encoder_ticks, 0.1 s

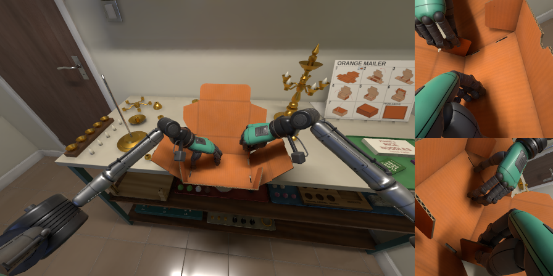R joints 53 39 -43 99 73 -68 -57, 557 -102 886, 39 -2 -92, 2 100 -1, 0, tips 15 41 123, 22 53 125, 4 53 125, -12 53 121, -28 51 109. L joints 45 32 -40 99 65 -74 -29, 503 62 837, 1 -1 -100, -35 94 -1, 75, tips 15 -1 124, 21 -91 126, 5 -90 125, -12 -92 122, -28 -94 107. Torso joints 229. Base. Head 7 33. Camera 149 10 1288, 75 10 -66, 11 -99 -2
2650,2492,1561,3171,2874,1279,1396,0,15,41,123,22,53,125,4,53,125,-12,53,121,-28,51,109,2555,2408,1598,3179,2788,1207,1720,75,15,-1,124,21,-91,126,5,-90,125,-12,-92,122,-28,-94,107,229,0,0,2048,2123,2426

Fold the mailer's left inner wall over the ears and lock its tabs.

2604,2516,1553,3261,2747,1344,1517,0,19,68,110,20,38,118,5,43,120,-12,49,120,-28,50,109,2547,2408,1598,3173,2789,1216,1712,74,15,-3,124,20,-91,126,4,-90,125,-12,-92,122,-28,-94,108,229,0,0,2048,2122,2426
